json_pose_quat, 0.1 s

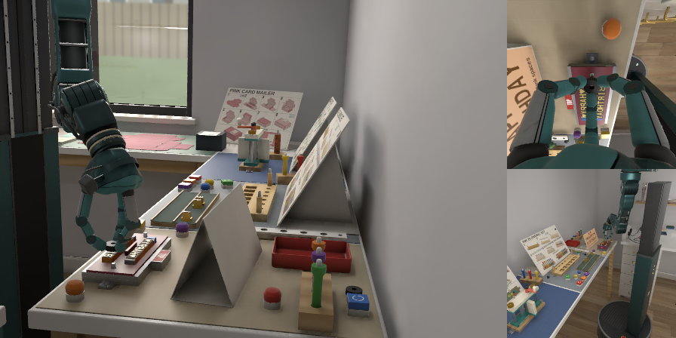R 402 -304 72, 0 -1 -100, -95 30 0, 22, tips 0 -18 152, 16 9 152, -18 10 151. Base. Camera 891 -990 372, -32 93 -20, 94 34 4
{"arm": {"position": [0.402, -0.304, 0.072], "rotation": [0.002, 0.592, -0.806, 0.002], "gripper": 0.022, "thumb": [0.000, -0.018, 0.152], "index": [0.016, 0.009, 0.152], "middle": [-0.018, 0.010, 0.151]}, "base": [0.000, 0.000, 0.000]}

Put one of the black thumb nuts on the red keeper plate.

{"arm": {"position": [0.402, -0.303, 0.056], "gripper": 0.007, "thumb": [0.000, -0.003, 0.144], "index": [-0.003, -0.001, 0.140], "middle": [0.001, -0.001, 0.140]}, "base": [0.000, 0.000, 0.001]}
